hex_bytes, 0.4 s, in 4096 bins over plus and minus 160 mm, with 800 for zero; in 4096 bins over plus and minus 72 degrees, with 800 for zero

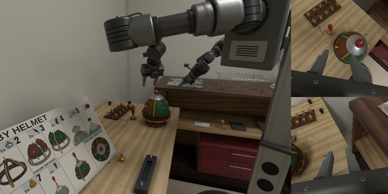R 248 337 1216, -61 72 34, 49 0 87, 29. L 24 243 923, -13 87 47, 96 0 27, 51. Base. Camera 524, 0 33 94, 100 -1 0

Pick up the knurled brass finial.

800800800800800800BD64D948E7F880272C7FE88E800800800
